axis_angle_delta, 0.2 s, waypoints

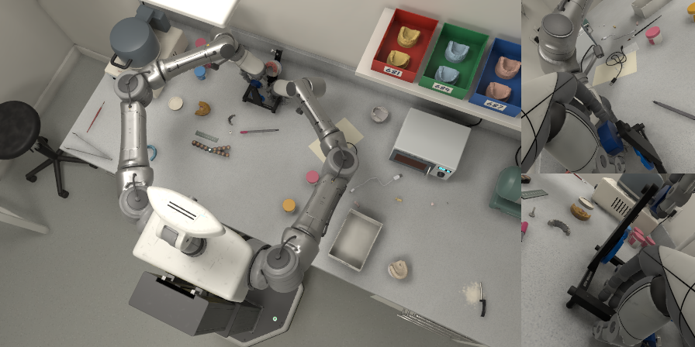R 724 79 32, 1 19 -98, 3 98 19, 26, tips 15 30 134, 25 72 136, 7 72 135, -11 72 131. L 700 148 166, 0 0 -100, 3 100 0, 30, tips 13 -19 134, 16 -84 135, 6 -47 80, -11 -44 72. Base. Camera 26 -356 1599, 23 23 -95, 40 -91 -12

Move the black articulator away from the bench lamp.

right position: 0.1 0.0 -0.1; rotation: -0.12 -0.97 0.23 0.4; gripper: 1.8; thumb: 0.1 0.6 0.0; index: 0.0 -0.6 0.0; middle: 0.0 -0.5 0.0; ring: 0.0 -0.5 0.0
left position: 0.0 0.0 0.1; rotation: 0.23 -0.50 -0.83 0.6; gripper: 2.5; thumb: 0.1 -0.5 0.1; index: 0.0 0.5 0.0; middle: 0.0 -0.1 0.0; ring: 0.0 0.0 0.0
base: 0.0 0.0 0.0
